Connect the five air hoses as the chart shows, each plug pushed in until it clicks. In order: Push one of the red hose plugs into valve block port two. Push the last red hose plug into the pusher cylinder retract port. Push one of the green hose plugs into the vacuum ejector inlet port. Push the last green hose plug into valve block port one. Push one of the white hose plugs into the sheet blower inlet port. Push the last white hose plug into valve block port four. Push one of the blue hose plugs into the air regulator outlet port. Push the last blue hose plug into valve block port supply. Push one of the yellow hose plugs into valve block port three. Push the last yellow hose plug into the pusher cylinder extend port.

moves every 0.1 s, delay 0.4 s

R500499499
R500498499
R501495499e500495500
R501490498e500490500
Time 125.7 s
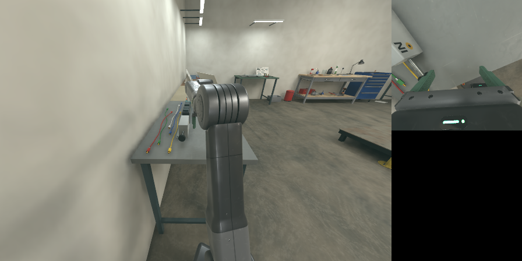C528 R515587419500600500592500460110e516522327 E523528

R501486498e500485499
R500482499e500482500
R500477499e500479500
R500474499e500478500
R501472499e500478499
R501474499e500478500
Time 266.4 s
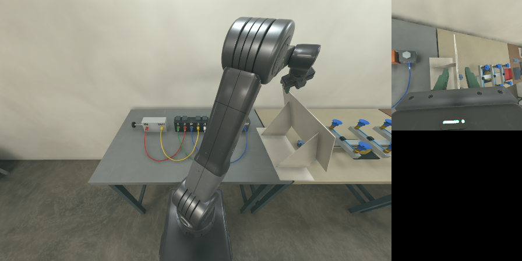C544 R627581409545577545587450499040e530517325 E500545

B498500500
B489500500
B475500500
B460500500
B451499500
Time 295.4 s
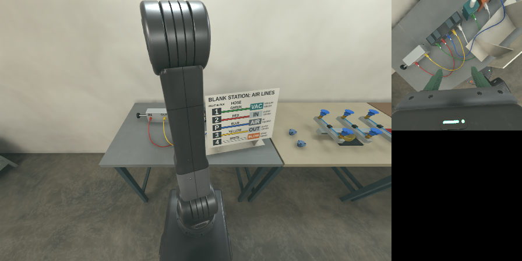C544 R488579418506599510585500447070e494512321 E500545

hold
hold
hold
hold
hold
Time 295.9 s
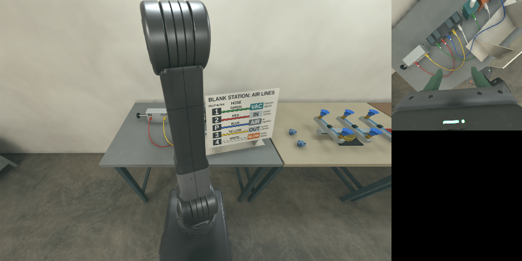C544 R488579418506599510585500447070e494512321 E500545

done
